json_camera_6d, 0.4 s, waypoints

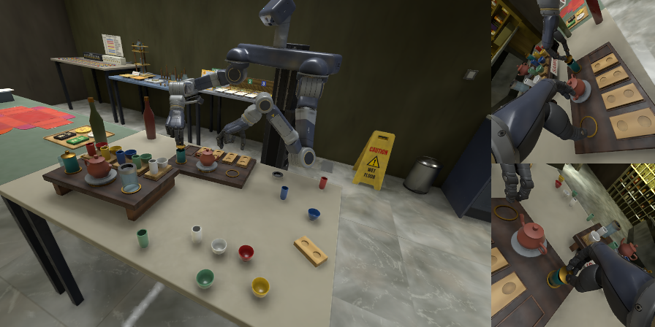R -296 -99 1003, -9 87 49, 11 50 -86, 3, tips 15 38 124, 23 57 125, 6 55 125, -10 43 56, -22 42 51. L -59 -75 963, -9 86 49, 99 11 -1, 74, tips 15 -2 125, 24 -91 126, 6 -91 125, -10 -40 64, -22 -39 59. Base. Camera 560, 9 -87 -49
{"right": {"position": [-0.296, -0.099, 1.003], "rotation": [0.990, 0.020, 0.139, 0.110, 0.499, -0.859], "gripper": 0.003, "thumb": [0.015, 0.038, 0.124], "index": [0.023, 0.057, 0.125], "middle": [0.006, 0.055, 0.125], "ring": [-0.010, 0.043, 0.056], "little": [-0.022, 0.042, 0.051]}, "left": {"position": [-0.059, -0.075, 0.963], "rotation": [0.066, -0.489, 0.870, 0.994, 0.113, -0.012], "gripper": 0.074, "thumb": [0.015, -0.002, 0.125], "index": [0.024, -0.091, 0.126], "middle": [0.006, -0.091, 0.125], "ring": [-0.010, -0.040, 0.064], "little": [-0.022, -0.039, 0.059]}, "base": [0.000, 0.000, 0.000]}

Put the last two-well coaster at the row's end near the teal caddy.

{"right": {"position": [-0.296, -0.096, 1.002], "rotation": [0.990, 0.022, 0.140, 0.110, 0.496, -0.861], "gripper": 0.000, "thumb": [0.016, 0.051, 0.120], "index": [0.022, 0.050, 0.123], "middle": [0.006, 0.049, 0.122], "ring": [-0.010, 0.043, 0.056], "little": [-0.021, 0.041, 0.051]}, "left": {"position": [-0.004, -0.024, 0.893], "rotation": [-0.065, -0.499, 0.864, 0.994, 0.044, 0.100], "gripper": 0.074, "thumb": [0.015, -0.002, 0.125], "index": [0.024, -0.091, 0.126], "middle": [0.006, -0.091, 0.125], "ring": [-0.010, -0.040, 0.066], "little": [-0.021, -0.039, 0.059]}, "base": [0.000, 0.000, 0.000]}
